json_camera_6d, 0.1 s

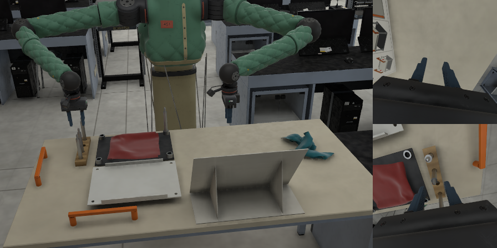R -506 -5 1887, 2 89 46, -99 7 -9, 44. L 186 -26 1792, 2 89 46, -6 -45 89, 38. Base. Camera 1029, -2 -89 -46
{"right": {"position": [-0.506, -0.005, 1.887], "rotation": [0.110, 0.453, -0.885, -0.994, 0.071, -0.088], "gripper": 0.044}, "left": {"position": [0.186, -0.026, 1.792], "rotation": [-0.998, 0.050, -0.043, -0.061, -0.454, 0.889], "gripper": 0.038}, "base": [0.000, 0.000, 0.000]}

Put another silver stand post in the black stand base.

{"right": {"position": [-0.506, -0.001, 1.888], "rotation": [0.111, 0.452, -0.885, -0.994, 0.071, -0.088], "gripper": 0.044}, "left": {"position": [0.186, -0.026, 1.792], "rotation": [-0.998, 0.050, -0.043, -0.061, -0.454, 0.889], "gripper": 0.038}, "base": [0.000, 0.000, 0.000]}
